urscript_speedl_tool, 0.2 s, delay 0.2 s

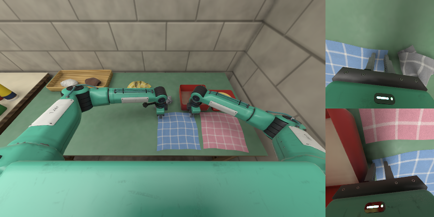R 200 648 414, 0 100 1, 3 1 -100, 25. L -15 648 406, 0 100 0, -3 0 100, 26. Base. Head 0 54. Camera 661, 0 81 58, 100 0 0

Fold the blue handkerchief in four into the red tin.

speedl(in_tool([0.003, 0.007, 0.000, -0.01, -0.04, 0.00]), a=5) # right
rq_move(212) # right
speedl(in_tool([0.000, -0.007, 0.005, -0.01, -0.01, 0.01]), a=5) # left
rq_move(214) # left
set_base([0.000, 0.000, 0.00])
set_head([0.00, 0.00])
